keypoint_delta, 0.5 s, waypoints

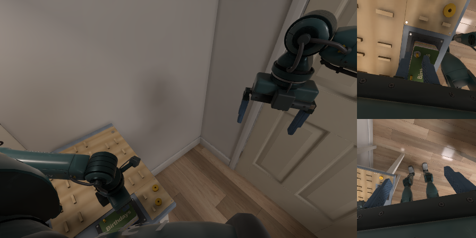R 219 293 299, 0 100 0, 94 0 -35, 110. L -177 554 204, 0 100 0, 65 0 -76, 25. Base. Head 20 43. Camera 628, 0 68 73, 100 0 0

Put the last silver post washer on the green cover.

R500500500 L460470593500499499499499499 B500500500 E499500
